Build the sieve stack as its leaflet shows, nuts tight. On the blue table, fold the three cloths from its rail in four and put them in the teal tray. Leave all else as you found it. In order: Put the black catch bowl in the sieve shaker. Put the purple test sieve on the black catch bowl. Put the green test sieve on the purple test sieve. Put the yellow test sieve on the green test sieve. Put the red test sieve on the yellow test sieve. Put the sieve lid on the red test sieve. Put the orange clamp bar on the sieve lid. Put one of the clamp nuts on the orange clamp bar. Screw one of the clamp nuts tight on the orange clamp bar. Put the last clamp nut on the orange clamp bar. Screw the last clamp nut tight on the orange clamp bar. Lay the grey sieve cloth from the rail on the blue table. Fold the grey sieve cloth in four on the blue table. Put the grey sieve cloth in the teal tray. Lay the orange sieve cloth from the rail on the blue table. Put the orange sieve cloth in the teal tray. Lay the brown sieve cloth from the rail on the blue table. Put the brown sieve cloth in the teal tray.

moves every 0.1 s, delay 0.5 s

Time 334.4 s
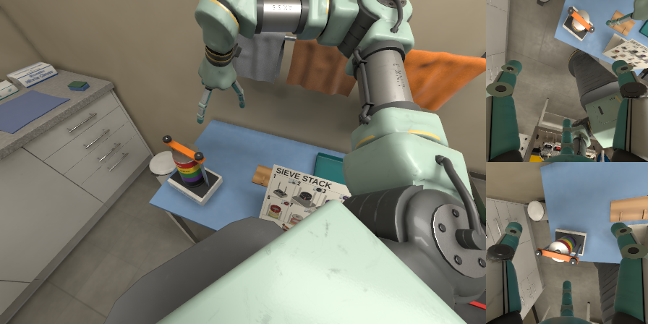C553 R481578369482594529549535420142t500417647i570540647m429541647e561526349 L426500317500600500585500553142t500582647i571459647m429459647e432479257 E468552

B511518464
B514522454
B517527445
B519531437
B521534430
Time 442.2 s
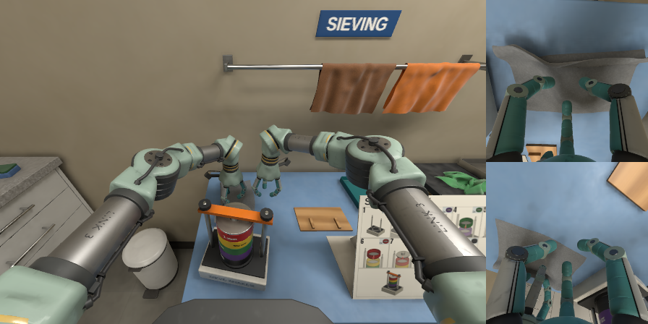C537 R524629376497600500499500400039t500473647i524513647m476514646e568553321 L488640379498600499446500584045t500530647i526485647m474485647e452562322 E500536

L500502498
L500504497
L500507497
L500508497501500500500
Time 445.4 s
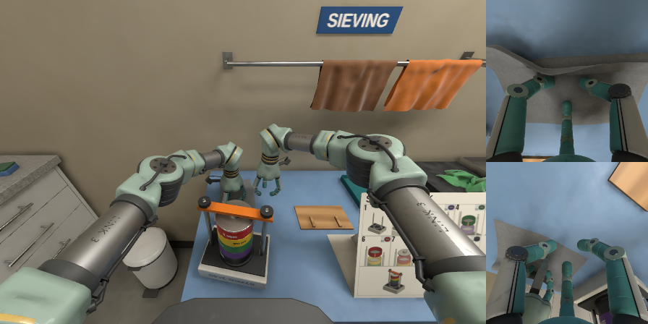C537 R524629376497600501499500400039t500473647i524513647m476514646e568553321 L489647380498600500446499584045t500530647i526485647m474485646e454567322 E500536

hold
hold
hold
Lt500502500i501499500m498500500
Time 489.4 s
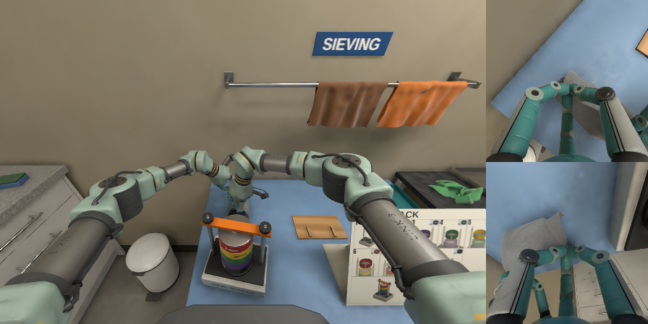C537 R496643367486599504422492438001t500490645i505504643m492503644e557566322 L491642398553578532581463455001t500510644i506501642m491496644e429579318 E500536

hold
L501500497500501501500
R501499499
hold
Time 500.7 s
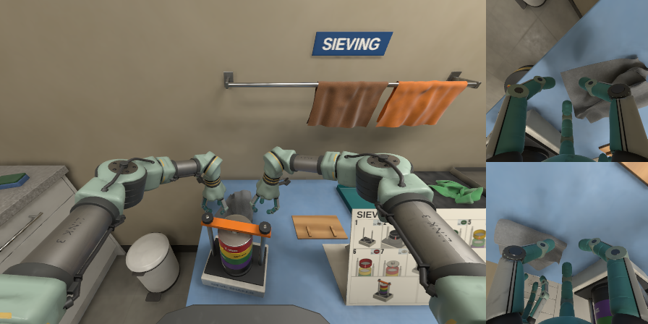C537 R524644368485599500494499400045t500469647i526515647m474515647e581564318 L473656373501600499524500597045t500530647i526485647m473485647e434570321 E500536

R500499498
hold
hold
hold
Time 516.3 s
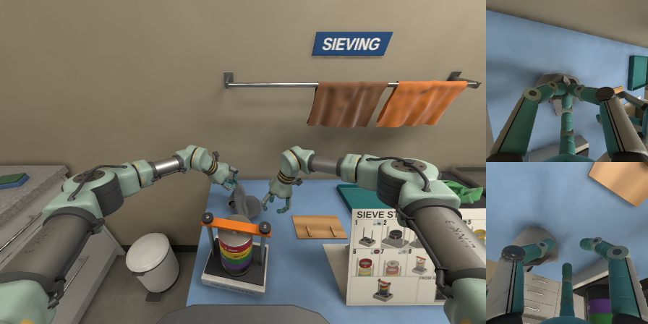C537 R531643369479598501491499400047t500469647i528516647m473516647e586564316 L490634393550580535568440542003t500510644i508496644m492495644e419572317 E500536

R484495499498516499500 L497508506506504504500
R484496499498516499500 L497508506506504504500
R484498499497516498500 L497509505505504504500
R484499499497515498500 L497508505505505504500
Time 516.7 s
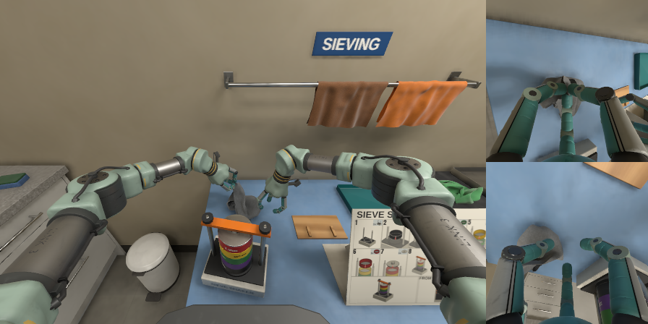C537 R526642369481598501476496403047t500469647i528516647m473516647e583563318 L489637395549579536572440535003t500510644i508496644m492495644e421574317 E500536

R485500499497515498500 L497508506505505504500
R485502499498515499500 L497508506506504503500
R485503499498515499500 L497508506506504503500
R485504499498515499500 L497508505506504503500
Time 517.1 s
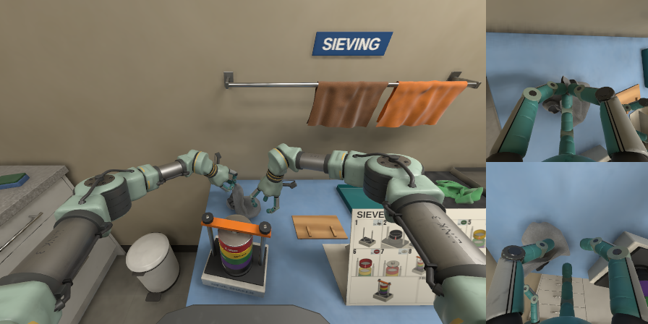C537 R521641369482598502458494409047t500469647i528516647m473516647e578563319 L488640398547579539576441527003t500510644i508496644m492495644e423577317 E500536

R485505499498516499500 L498508505505504504500
R485506499498516499500 L498509505505503504500
R485506498498516499500 L498509504504503503500
R485505499498515499500 L497509504504502503500
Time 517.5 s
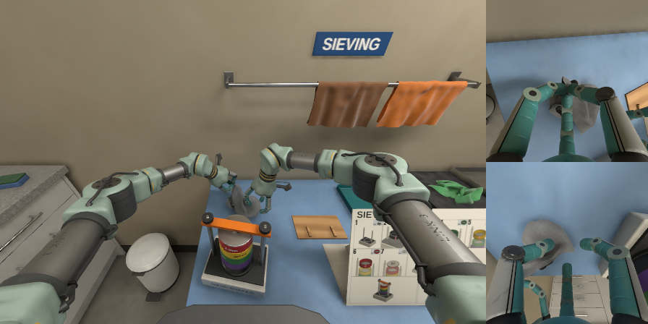C537 R515642369484599502442492419047t500469647i528516647m473516647e572564320 L487644401546579541580443519003t500510644i508496644m492495644e425579317 E500536

R485505499498515499500 L497509504504502503500
R485505499497515499500 L498509504504502503500
R486506499497515498500 L497509504504502503500
R487505499498514498500 L497508503503502503500
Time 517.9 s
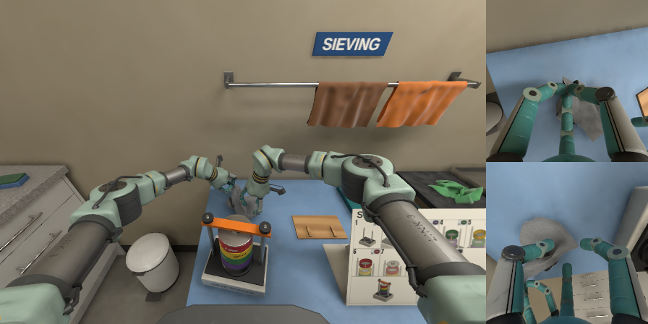C537 R510644369486599502428491431047t500469647i528516647m473516647e567566321 L486647404545578544583446512003t500510644i508496644m492495644e428582317 E500536

R488504499499513499500 L498507502503502503500
R491503498499510499500 L499505501
R493502498499507500500 L500503500502501501500
hold
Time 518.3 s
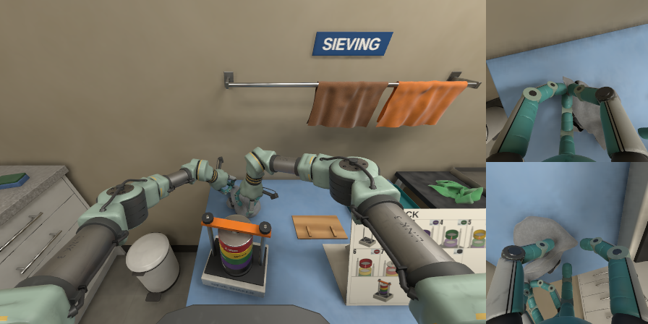C537 R505646370488599501416490446047t500469647i528516647m473516647e560568321 L485651406543577546585448507003t500510644i508496644m492495644e432584317 E500536

R499499499500502500500
L500498497
hold
hold
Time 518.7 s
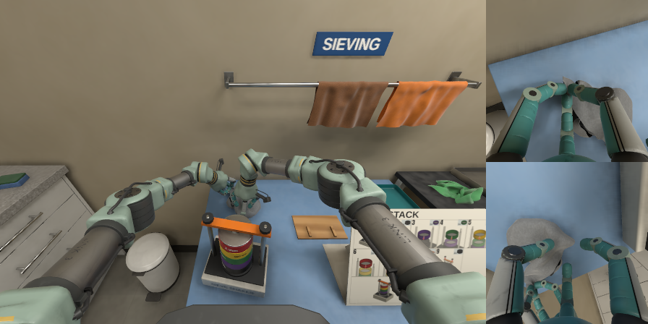C537 R501648370489599500409490459047t500469647i528516647m473516647e555569321 L484654408542577547587450504003t500510644i508496644m492495644e435586317 E500536

hold
hold
hold
R502498497 L501496495
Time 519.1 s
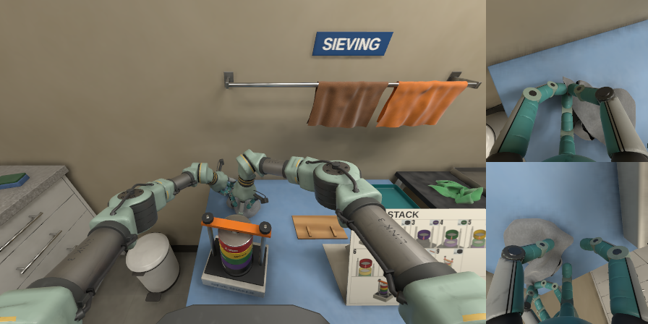C537 R500648370489599500408490461047t500469647i528516647m473516647e554569321 L484655408542577548587450503003t500510644i508496644m492495644e436587317 E500536

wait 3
R501499499
hold
L500497496
R503497497 L501491495499498499500
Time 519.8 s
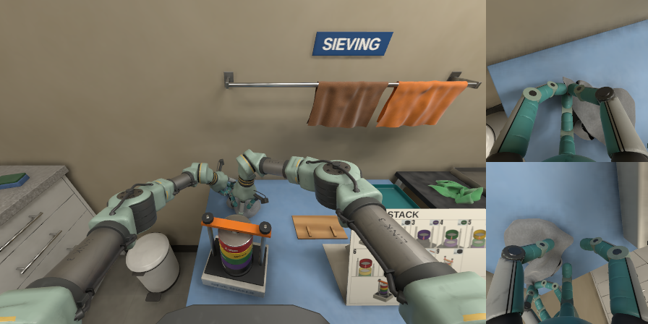C537 R500648370490599500408490461047t500469647i528516647m473516647e555569321 L484655408542577548587450503003t500510644i508496644m492495644e435586317 E500536

R506494497501500501500 L502484492498496497500
R510491497502500502500 L505473489496492495500
R514489497502500503500 L506465486494490494500
R516488497502500503500 L508460485493488492500
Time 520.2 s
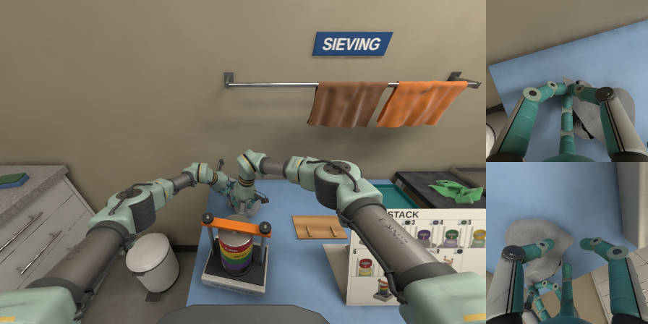C537 R500648370490599500408491461047t500469647i528516647m473516647e555569321 L484655408542577548587450503003t500510644i508496644m492495644e435586317 E500536

R517487497502499504500 L507459485492488492500
R516487497502499504500 L508459486492488491500
R516487497502500503500i499500500 L508459486492488492500
R516488497502500503500 L509459486493488492500
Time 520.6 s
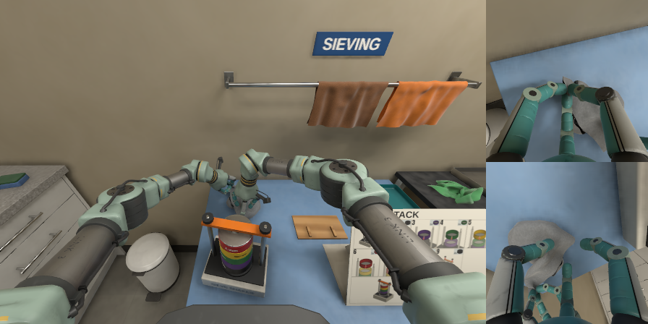C537 R503646369488599502408489461047t500469647i528516647m473516647e560568321 L485648405542577548584447512003t500510644i508496644m492495644e428581317 E500536

R516487497502500503500 L509459486492488492500
R516487496502500504500 L510459486492488491500
R515486497502500503500 L511459487492487491500
R515486497502499503500 L511459487493487492500
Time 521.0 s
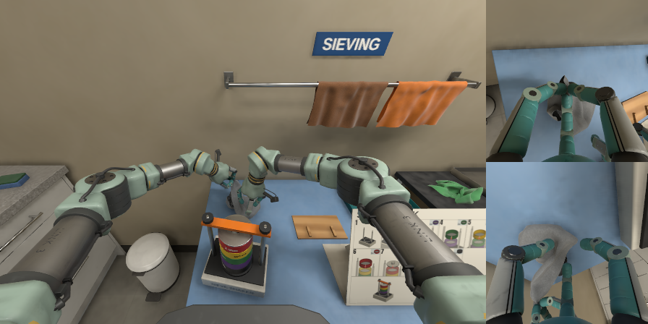C537 R508643369484599504409487460047t500469647i528516647m473516647e569566321 L488634401543577547575440529003t500510644i508496644m492495644e422572317 E500536

R514485497503499503500 L511460488493488492500
R514485497503499503500 L511460488492488492500
R513485497504500503500 L511460489492488492500
R512484497506499502500 L512460489492488492500
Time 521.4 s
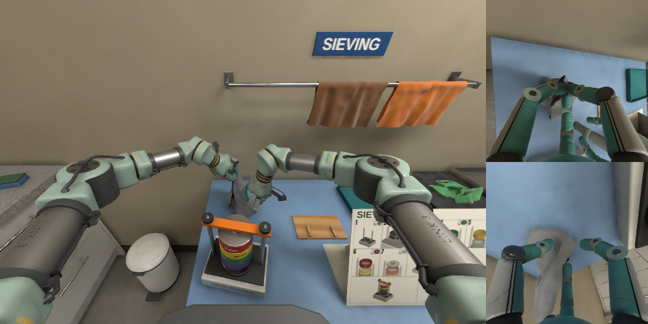C537 R513638368480598507410484460047t500469647i527516647m473516647e578564319 L491620397544577547563437545003t500510644i508496644m492495644e418564317 E500536

R512484496507499502500m500499500 L513462490493488491500
R512483497507499502500 L512467492492487491500
R511483496507499502500 L510474494492487491500
R510482497507499501500 L508479496491487491500
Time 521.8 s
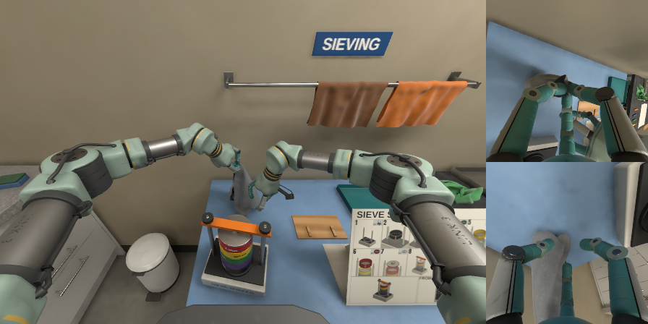C537 R518634368476597510411483458047t500469647i527516647m473516647e585562317 L495607393544577546549436559003t500510644i508496644m492495644e417556318 E500536

R510483497508499501500 L507482497492487491500
R509482498507499501500 L507482497492486491500
R509483497507499502500 L507482497492486491500
R509482497507499502500 L508482497492487491500
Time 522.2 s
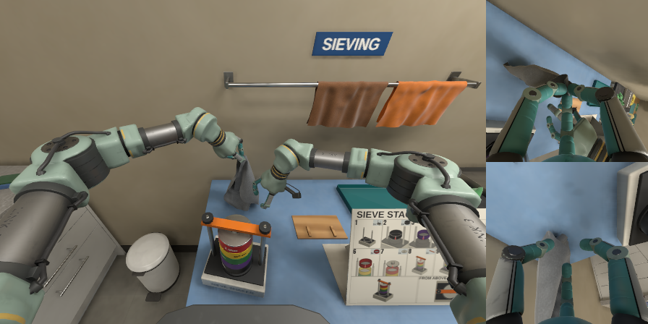C537 R522628368474595518412484456047t500469647i527516647m473515647e592559314 L499595391545577546532438572003t500510644i508496644m492495644e419551318 E500536

R509482497507499501500 L508482497491487491500
R509482497507499501500 L508482498492487491500
R508482497507499501500i500499500m501500500 L508482498491487491500
R508482497508498501500t500501500 L508482498492487491500
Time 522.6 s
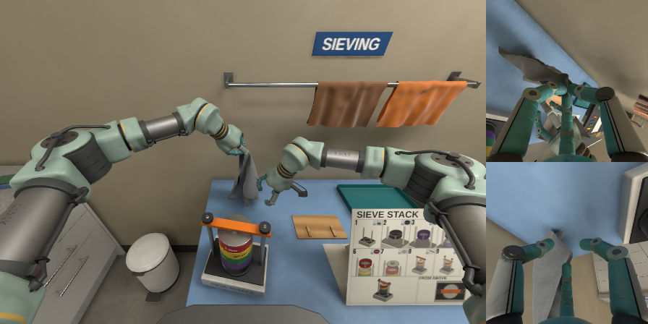C537 R525623367472593526412487454047t500469647i527516647m473515647e598557311 L501590391546576546513443581003t500510644i508496644m492495644e420548318 E500536

R508482498508498501500 L509482498492487491500
R509482497507499502500 L508482498492486491500
R509482497507499502500 L508481498492486491500
R509482497507499502500 L508482497491487491500
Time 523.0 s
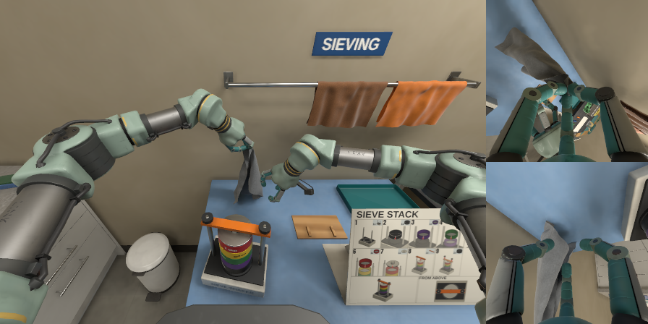C537 R528617367470590533413489452046t500469647i527516647m473515647e604555308 L504584390547576545494451587003t500510644i508496644m492495644e422546319 E500536

R508482497508499501500 L509482497492487491500
R508483497507499501500e511494491 L508482498492487491500
R508483497507499501500 L508482498492486491500
R509482498507499501500 L508482498492487491500
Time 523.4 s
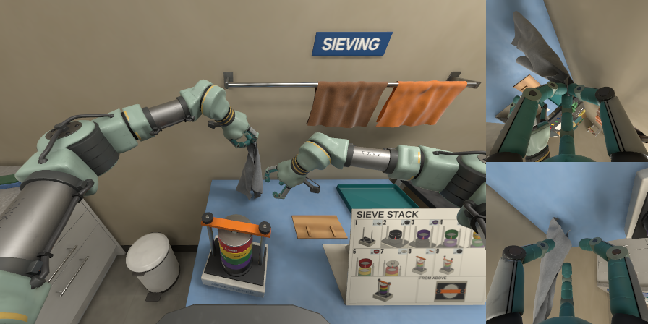C537 R531611367468586541414492449045t500470647i527515647m473515647e609553304 L507578390547575546475462589003t500510644i508496644m492495644e425544319 E500536

R508482497507499501500i499500500 L508483498492487491500
R508483498507499501500 L507483498492488492500
R507485497506499501500 L506484498493489492500
R505488498505499501500 L505487498494491494500
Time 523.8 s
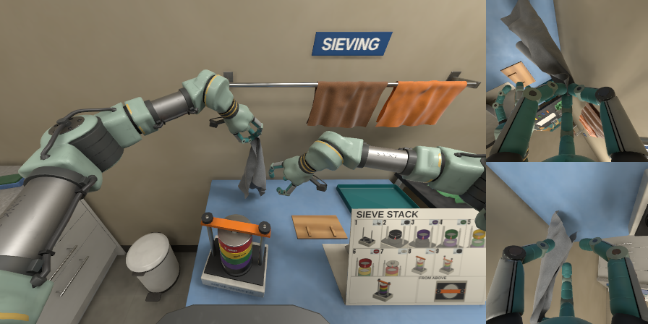C537 R535605366466581548415495448045t500470647i527515647m473515647e614551301 L510572390548575546457475587003t500510644i508496644m492495644e428542319 E500536

R503490498504499501500 L503491498496493495500
L501494498
L499496499499498499500
hold
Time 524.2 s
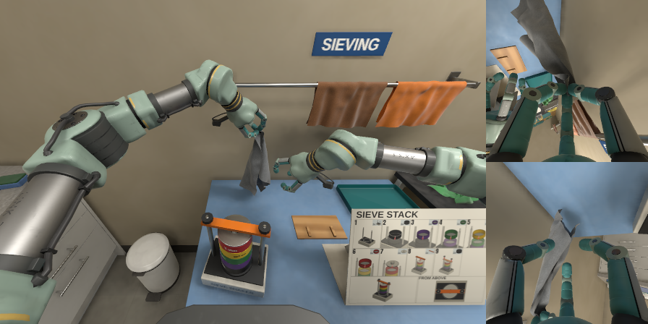C537 R538600366465577554416499446045t500470647i526515647m473515647e618551297 L513567390549574546443488581003t500510644i508496644m492495644e431539320 E500536

hold
L499499498
hold
hold
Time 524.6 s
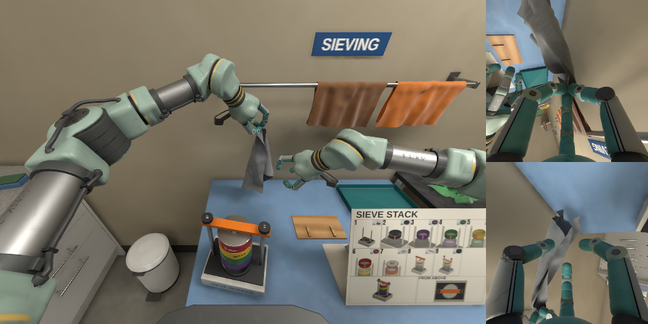C537 R539597366463574556416500446045t500470647i526515647m473515647e619551295 L515565390549574546437494578003t500510644i508496644m492495644e432539320 E500536

hold
hold
hold
L498499499
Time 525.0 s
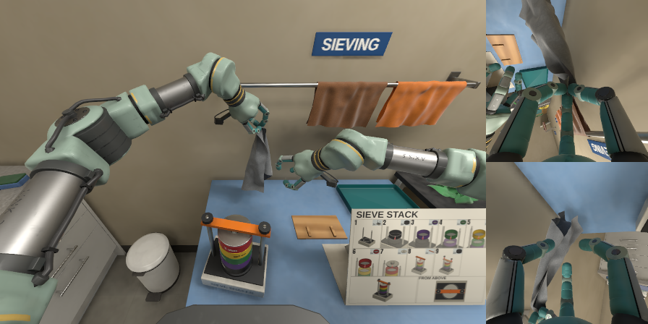C537 R539598366463574556416500446045t500470647i526515647m473515647e619551295 L515565390549574546437494577003t500510644i508496644m492495644e433538320 E500536

R498498499 L497500500
hold
hold
hold
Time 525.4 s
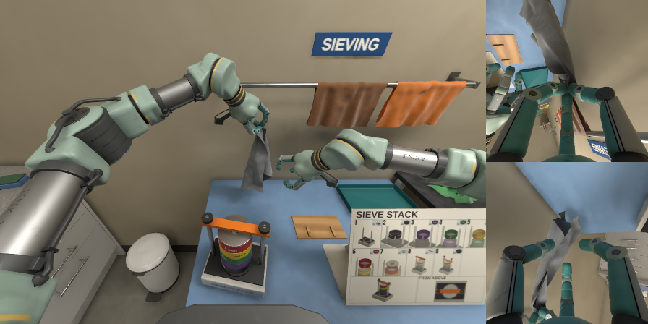C537 R539598366463575556416500446045t500470647i526515647m473515647e619551295 L515565390549574546437494577003t500510644i508496644m492495644e433538320 E500536

hold
hold
hold
hold
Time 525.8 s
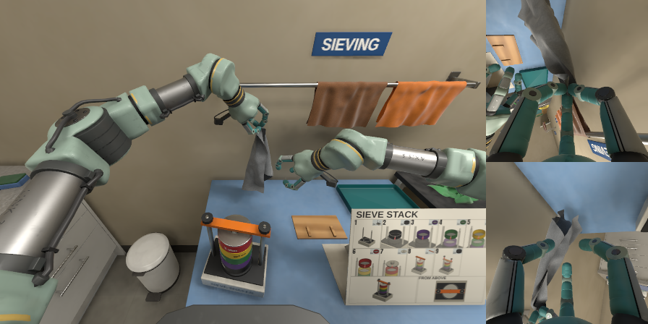C537 R538597366463575556416500446045t500470647i526515647m473515647e619551295 L514565390549574546437494577003t500510644i508496644m492495644e433539320 E500536

hold
hold
hold
hold
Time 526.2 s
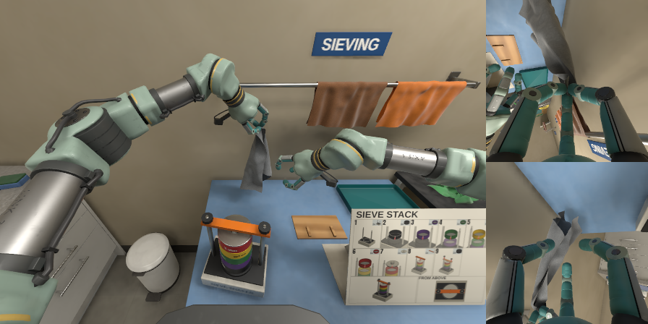C537 R538597366463575556416500446045t500470647i526515647m473515647e619551295 L514565390549574546437494577003t500510644i508496644m492495644e433539320 E500536

hold
hold
hold
hold
